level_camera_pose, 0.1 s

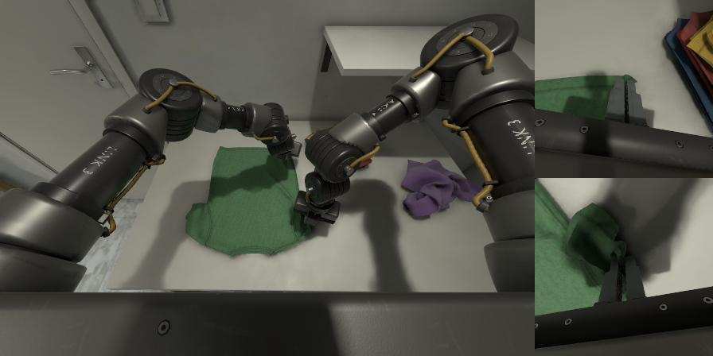R 130 558 236, 0 100 1, 94 0 -35, 7. L 82 556 533, 22 79 58, 94 0 -35, 2. Base. Head 0 54. Camera 573, 0 81 58, 100 0 0
R532639309500600501594500465007 L520639383522579558594500465002 B500500500 E500500

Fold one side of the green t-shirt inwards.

R531637309501600500594499465008 L519638384523579557594498465000
